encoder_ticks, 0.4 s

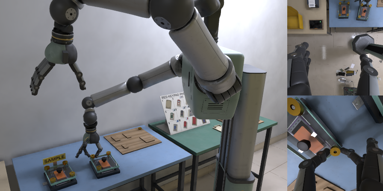R joints 60 25 -74 50 -74 -22 116, 606 -243 844, -1 -1 -100, 99 -14 -1, 25, tips 0 -22 145, 23 84 143, 0 21 146, -23 82 144. L joints 143 37 -124 86 -79 39 164, 592 259 1387, 20 -17 -97, -87 -49 -9, 126, tips 0 76 145, 23 -74 147, 0 -74 147, -23 -74 147. Torso joints 882. Base. Camera 337 1012 1588, -2 -96 -29, -100 1 1
2729,2328,1204,2614,1211,1796,3373,25,0,-22,145,23,84,143,0,21,146,-23,82,144,3675,2470,638,3024,1152,2495,3914,126,0,76,145,23,-74,147,0,-74,147,-23,-74,147,882,0,0,2048

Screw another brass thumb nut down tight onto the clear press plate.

2778,2340,1075,2645,1252,1886,2802,32,0,-26,145,23,90,139,0,23,146,-23,90,139,3675,2470,638,3024,1152,2495,3914,126,0,76,145,23,-74,147,0,-74,147,-23,-74,147,882,0,0,2048
